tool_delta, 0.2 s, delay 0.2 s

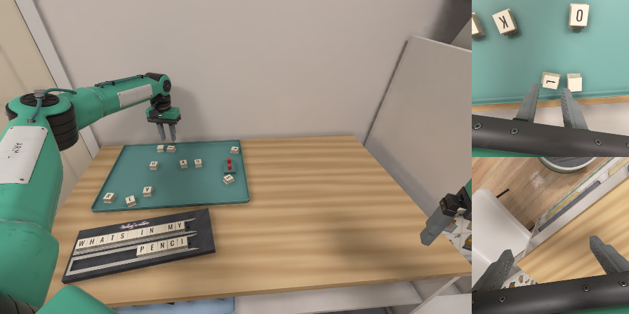R 360 324 185, 0 100 0, -91 0 42, 110. L -263 484 749, 0 100 -1, -98 0 17, 32. Base. Head 25 38. Camera 554, 0 61 79, 100 0 0

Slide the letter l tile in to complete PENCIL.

R501500500500500500500 L495503502500499499500 B500500500 E499500
